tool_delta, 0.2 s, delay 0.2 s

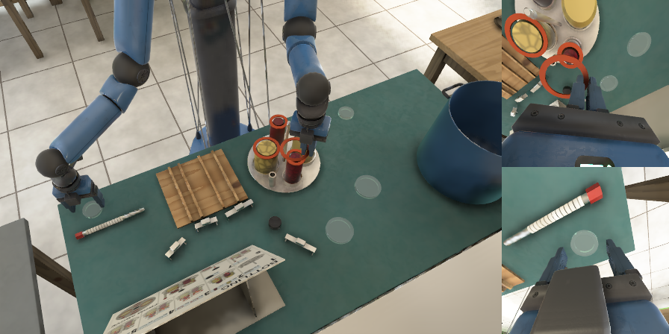R -506 972 509, 1 100 -1, -98 1 -19, 77. L 156 799 589, 8 100 -3, 94 -8 -32, 10. Base. Camera 1013, 0 83 55, 100 0 0

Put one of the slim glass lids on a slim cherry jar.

R500500500 L567522529497501500490 B500500500
